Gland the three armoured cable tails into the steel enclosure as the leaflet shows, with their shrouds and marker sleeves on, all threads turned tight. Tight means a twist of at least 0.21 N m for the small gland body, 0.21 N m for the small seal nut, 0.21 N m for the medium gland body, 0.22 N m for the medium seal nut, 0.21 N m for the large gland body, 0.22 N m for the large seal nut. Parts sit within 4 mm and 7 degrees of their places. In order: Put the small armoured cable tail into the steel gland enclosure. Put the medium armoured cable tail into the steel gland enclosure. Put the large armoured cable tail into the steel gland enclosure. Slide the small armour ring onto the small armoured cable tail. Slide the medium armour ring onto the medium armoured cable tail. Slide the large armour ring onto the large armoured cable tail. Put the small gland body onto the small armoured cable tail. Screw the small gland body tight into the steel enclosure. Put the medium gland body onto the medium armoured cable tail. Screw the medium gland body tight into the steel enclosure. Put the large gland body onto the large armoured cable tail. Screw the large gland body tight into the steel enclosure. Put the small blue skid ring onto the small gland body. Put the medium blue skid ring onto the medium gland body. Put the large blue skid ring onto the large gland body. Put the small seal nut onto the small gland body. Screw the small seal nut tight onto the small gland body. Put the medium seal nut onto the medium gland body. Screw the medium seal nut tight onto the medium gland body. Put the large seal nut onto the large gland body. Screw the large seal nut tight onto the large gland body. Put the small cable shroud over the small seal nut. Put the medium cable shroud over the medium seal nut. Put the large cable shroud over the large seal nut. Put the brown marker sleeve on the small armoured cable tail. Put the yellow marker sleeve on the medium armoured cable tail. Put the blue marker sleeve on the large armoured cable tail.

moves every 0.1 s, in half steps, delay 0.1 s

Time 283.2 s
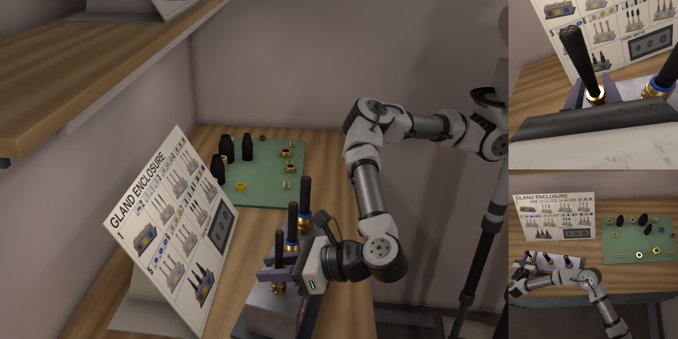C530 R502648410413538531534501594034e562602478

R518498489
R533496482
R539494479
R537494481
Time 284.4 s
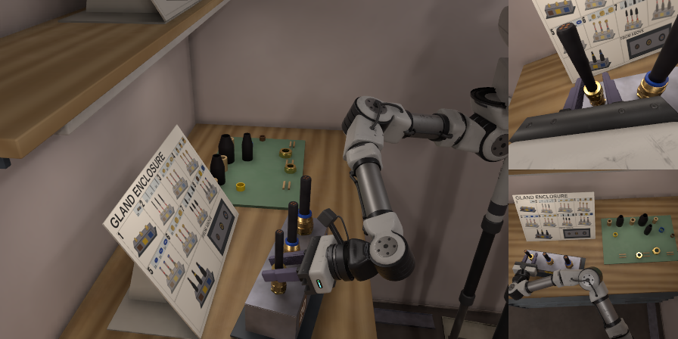C530 R504647410412538530533501595033e562601479

R472504503
R484502491
R507500484
R527496483
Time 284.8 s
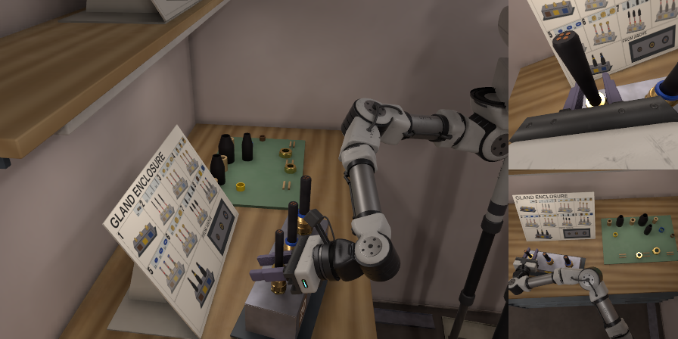C530 R499648411413538531534501594034e562602479

R537496479
R537494481
R539494481
R539494481
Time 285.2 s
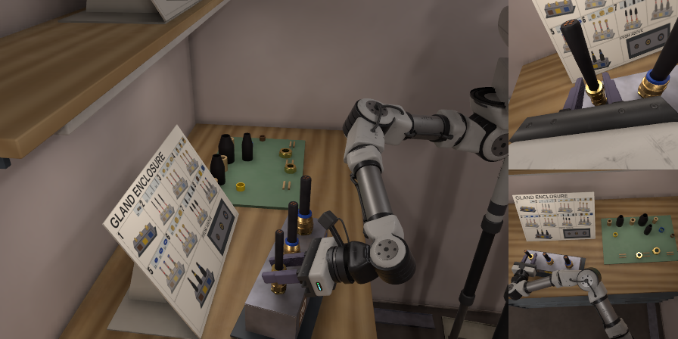C530 R506647409413538531534501594034e562602477

R529498493
R516500507
R495500515
R474502515
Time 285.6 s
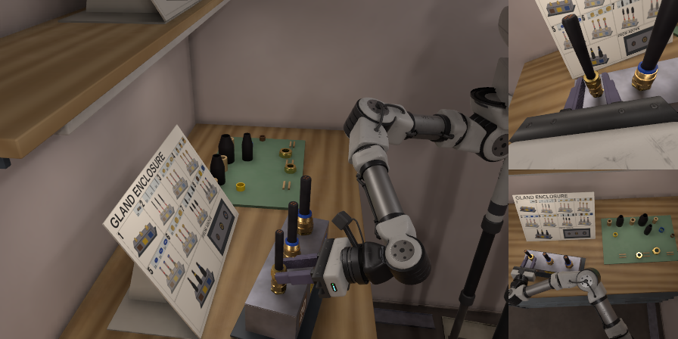C530 R511647408413538530533501594033e562601476

R461504517
R457506520
R459506520
R462506517
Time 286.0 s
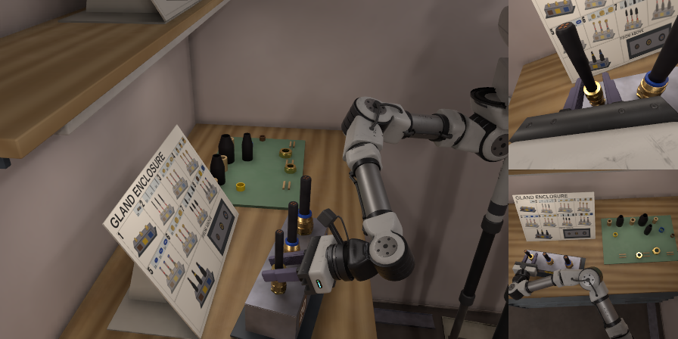C530 R504648410413538530533501595033e562602479

R470504505
R486502492
R509500484
R525498483
